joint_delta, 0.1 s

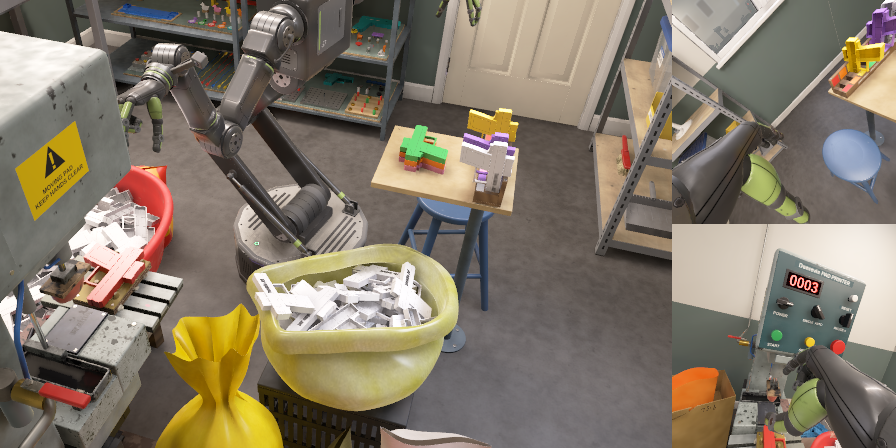R joints 2 50 90 108 12 -84 20, 112 -797 322, 40 -55 -73, -16 -83 54, 40, tips 16 9 124, 15 85 126, 6 44 74, -10 40 66, -22 39 60. L joints 90 89 -60 131 85 -85 42, 364 339 262, 0 0 -100, -100 0 0, 96, tips 15 12 123, 21 -106 124, 4 -106 125, -13 -107 122, -28 -104 102. Torso joints 331. Base. Camera 899 -1493 975, -34 68 -65, 88 48 4

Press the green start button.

R540517472481511569544501t500500500i500500500m500500499r500500500l501500500 L500500500500500501500500 B500500500
